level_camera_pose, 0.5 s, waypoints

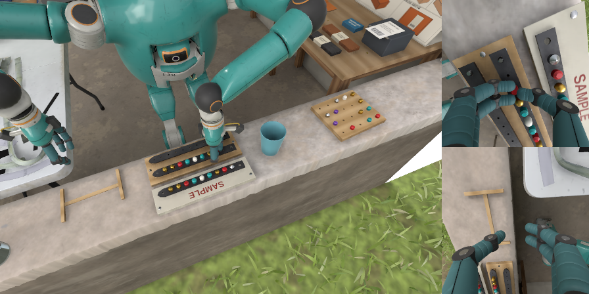R -462 556 381, 1 100 1, -35 -1 94, 33, tips 0 -25 145, 12 24 146, -12 24 147. L -48 651 433, 0 100 0, -6 0 -100, 1, tips 0 11 129, 12 -8 130, -12 -7 130. Base. Camera 679, -4 82 57, 100 5 0
R384639345501600501465499594033t500500500i500500500m500500500 L488663358500600500494500400001t500500500i500500500m500500500 B500500500

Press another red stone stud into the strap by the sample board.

R384639345501600501465499594034t500499500i500499500 L488664358500600500494500400000t500498500i500502500m500501501
